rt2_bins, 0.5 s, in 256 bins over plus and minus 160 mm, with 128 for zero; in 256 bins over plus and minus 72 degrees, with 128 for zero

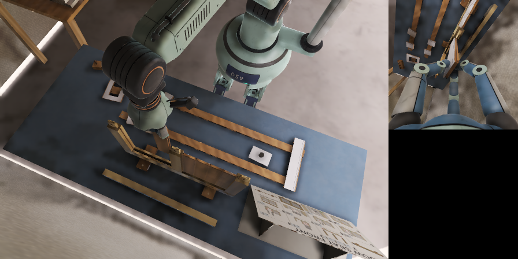R 550 -143 464, -4 0 -100, 100 -2 -4, 4, tips 0 -15 146, 7 5 145, -4 4 146. Base. Camera 740 23 1026, -36 -12 -92, -38 92 3

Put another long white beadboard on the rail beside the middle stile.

0 128 128 41 128 128 128 255 128 128 128 128 128 128 128 128 128 128 128 128
